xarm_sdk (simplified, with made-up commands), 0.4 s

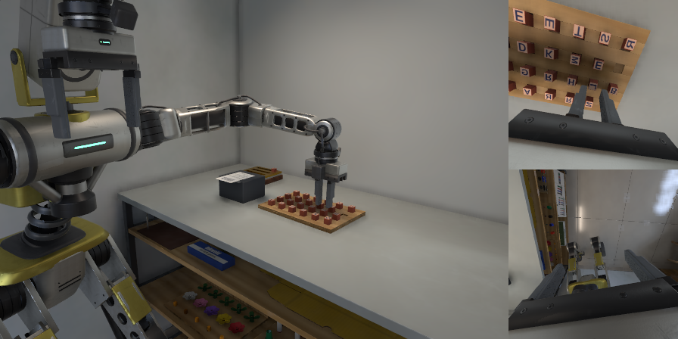R 313 -135 336, 0 0 -100, 0 -100 0, 110. L 481 459 55, 0 0 -100, 95 -32 0, 25. Base. Camera 724 -478 396, -43 87 -25, 89 45 0
right.set_servo_cartesian([313.0, -135.0, 336.1, -179.9, 0.0, 0.0])
right.set_gripper_position(850)
left.set_servo_cartesian([480.8, 458.6, 54.7, -179.9, -0.2, 71.2])
left.set_gripper_position(191)
base.move(0.0, 0.0, 0.0)

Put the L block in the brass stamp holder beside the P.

right.set_servo_cartesian([312.8, -135.3, 336.3, -179.9, 0.0, 0.0])
left.set_servo_cartesian([479.8, 459.4, 50.6, -180.0, -0.2, 71.3])
